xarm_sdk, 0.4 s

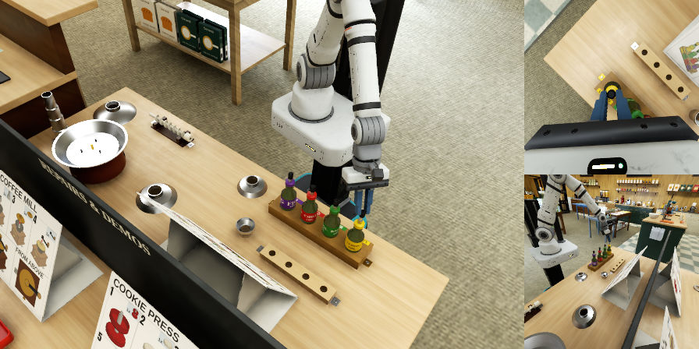R 332 452 200, 18 29 -94, 86 -51 1, 14. Camera 1032 823 1086, -47 -52 -72, -76 66 2
arm.set_servo_cartesian([331.7, 451.6, 199.6, 179.6, -20.0, 59.5])
arm.set_gripper_position(107)

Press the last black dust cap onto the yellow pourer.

arm.set_servo_cartesian([331.4, 452.0, 188.5, 179.6, -20.0, 59.5])
arm.set_gripper_position(1)
